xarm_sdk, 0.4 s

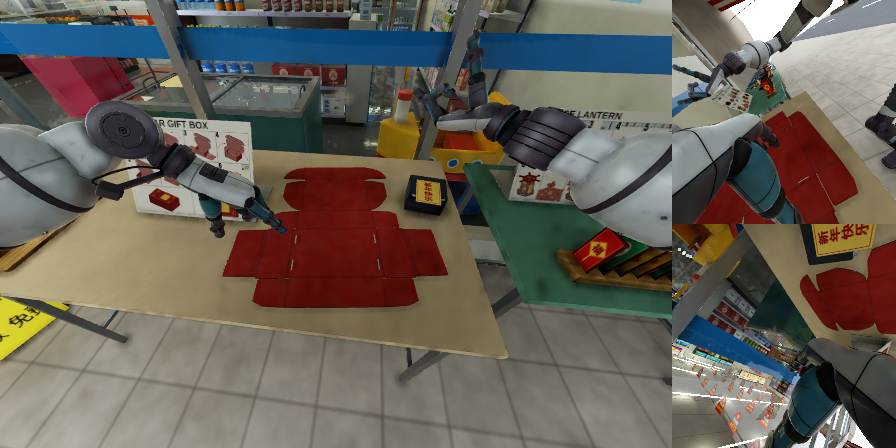R 811 -236 1202, 68 39 62, 47 42 -77, 85, tips 21 -14 152, 22 129 153, 8 55 93. L 551 191 968, -1 -9 -100, 0 100 -9, 85, tips 21 14 152, 22 -129 153, 9 -54 93. Base. Head 0 48. Camera 228 0 1345, 67 0 -74, 0 -100 0
right.set_servo_cartesian([811.2, -236.1, 1201.6, -51.1, 5.9, -55.3])
right.set_gripper_position(611)
right.move_thumb(21.4, -13.9, 151.8)
right.move_index(21.6, 129.3, 152.5)
right.move_middle(8.4, 54.7, 93.4)
left.set_servo_cartesian([551.0, 191.0, 967.5, -175.0, -0.3, -179.8])
left.set_gripper_position(609)
left.move_thumb(21.4, 13.9, 151.8)
left.move_index(21.9, -129.4, 152.5)
left.move_middle(8.6, -54.2, 93.1)
base.move(0.0, 0.0, 0.0)
head.move(0.0, 47.9)

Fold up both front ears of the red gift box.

right.set_servo_cartesian([818.8, -259.9, 1122.3, -68.8, 42.8, -71.0])
right.set_gripper_position(610)
right.move_thumb(21.2, -13.5, 151.9)
right.move_index(22.0, 129.5, 152.5)
right.move_middle(8.8, 54.7, 93.8)
left.set_servo_cartesian([551.2, 190.8, 967.7, -175.0, -0.3, -179.8])
left.set_gripper_position(612)
left.move_thumb(21.3, 13.5, 151.9)
left.move_index(22.1, -129.5, 152.5)
left.move_middle(8.6, -54.2, 93.0)
base.move(0.0, 0.3, 0.0)
